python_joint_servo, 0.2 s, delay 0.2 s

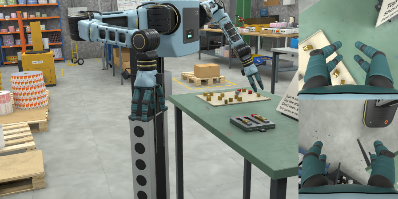R joints 91 147 -102 138 -99 83 82, 150 -481 1071, 0 0 -100, 0 100 0, 112, tips 19 -66 131, 19 66 131, -19 66 131, -19 -66 131. L joints 28 107 -80 124 34 -24 160, 323 458 956, 42 7 -91, 18 -98 1, 29, tips 19 23 131, 19 -22 131, -19 -22 131, -19 22 131. Torso joints 857. Base. Camera 627 -1361 1369, -46 85 -25, 88 46 -4
right.servo_j([1.587, 2.559, -1.788, 2.403, -1.735, 1.442, 1.427])
right.gripper.move(0.112)
right.move_thumb(0.019, -0.066, 0.131)
right.move_index(0.019, 0.066, 0.131)
right.move_middle(-0.019, 0.066, 0.131)
right.move_ring(-0.019, -0.066, 0.131)
left.servo_j([0.488, 1.863, -1.388, 2.162, 0.600, -0.428, 2.792])
left.gripper.move(0.029)
left.move_thumb(0.019, 0.023, 0.131)
left.move_index(0.019, -0.022, 0.131)
left.move_middle(-0.019, -0.022, 0.131)
left.move_ring(-0.019, 0.022, 0.131)
torso.move(0.857)
base.move(0.000, 0.000, 0.000)

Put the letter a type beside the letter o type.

left.servo_j([0.381, 1.857, -1.350, 1.812, 0.931, -0.260, 2.712])
left.move_ring(-0.019, 0.023, 0.131)
